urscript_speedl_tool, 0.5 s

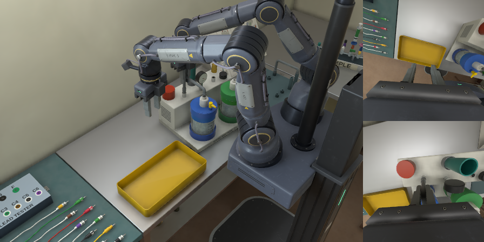R 14 890 1249, 0 100 0, 76 0 65, 11. L -95 797 956, 1 100 0, 56 0 83, 39. Base. Camera 1121, 0 66 75, 100 0 0

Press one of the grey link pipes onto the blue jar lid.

speedl(in_tool([-0.002, 0.001, 0.052, 0.00, 0.00, 0.00]), a=5) # right
rq_move(255) # right
speedl(in_tool([-0.003, 0.000, -0.001, 0.00, 0.00, 0.00]), a=5) # left
rq_move(166) # left
set_base([0.000, 0.000, 0.000])
